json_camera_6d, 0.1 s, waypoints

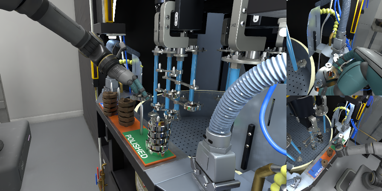R -4 -2 552, 56 69 46, 39 27 -88, 31, tips 12 10 105, 13 69 106, 5 38 53. Base. Camera 1163, 1 -96 -29
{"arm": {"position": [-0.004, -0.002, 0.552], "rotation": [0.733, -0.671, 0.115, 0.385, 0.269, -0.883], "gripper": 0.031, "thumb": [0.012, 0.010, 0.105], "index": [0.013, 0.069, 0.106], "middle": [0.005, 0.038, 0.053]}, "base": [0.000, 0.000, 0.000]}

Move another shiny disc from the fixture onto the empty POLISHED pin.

{"arm": {"position": [-0.005, 0.000, 0.546], "rotation": [0.740, -0.665, 0.103, 0.367, 0.270, -0.890], "gripper": 0.016, "thumb": [0.014, 0.030, 0.102], "index": [0.015, 0.049, 0.103], "middle": [0.005, 0.038, 0.053]}, "base": [0.000, 0.000, 0.000]}
